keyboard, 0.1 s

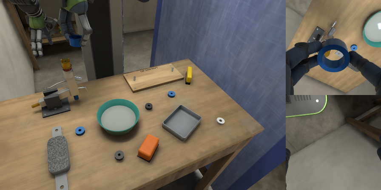R -424 457 755, 0 98 -18, 3 -18 -98, 126, tips 0 -75 146, 12 74 147, -12 74 147. L -197 296 549, -9 99 -9, 82 2 -57, 35, tips 0 28 144, 12 -24 146, -12 -24 146. Camera 563, 4 70 71, 100 -6 0

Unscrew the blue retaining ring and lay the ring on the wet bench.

L> d10 f17 w7 i1 q2 l1 x15
